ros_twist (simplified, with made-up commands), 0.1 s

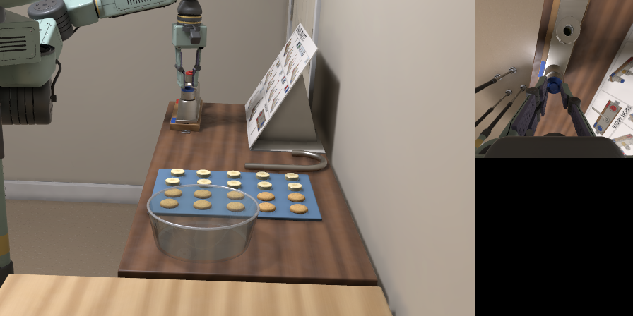R 729 138 134, 0 0 -100, 93 -37 0, 24. Base. Camera -300 -1388 558, 59 74 -33, 79 -61 5

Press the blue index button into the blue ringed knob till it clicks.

twist: {linear: {x: 0.001, y: 0.004, z: 0.002}, angular: {x: 0.00, y: 0.00, z: 0.00}}
gripper: {position: 0.000}
cmd_vel: {linear: {x: 0.000, y: 0.000}, angular: {z: 0.00}}
